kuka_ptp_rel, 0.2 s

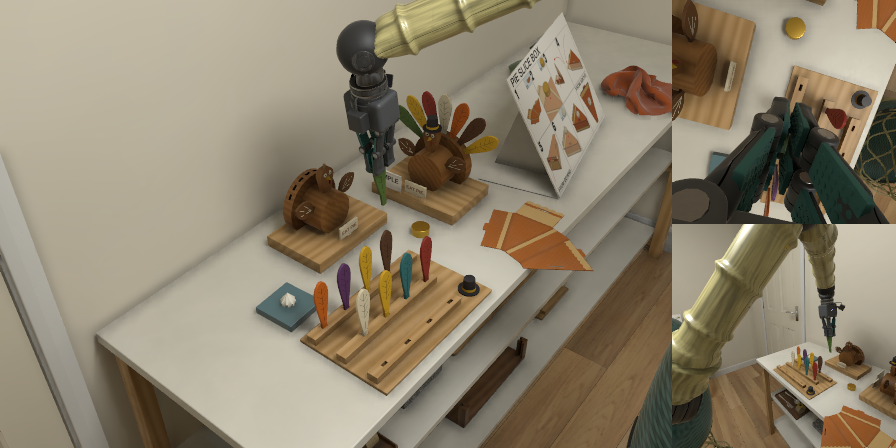R joints 151 26 22 98 -43 -73 129, 734 -297 258, -4 -15 -99, -98 19 1, 4. Torso joints 463. Base. Camera 201 707 966, 43 -68 -60, -86 -51 -4

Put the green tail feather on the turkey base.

PTP_REL {A1 -3.73, A2 -6.75, A3 0.90, A4 -6.91, A5 -0.16, A6 -4.48, A7 0.14}
GRIP(0.4)
SET_torso({t1 0.9})
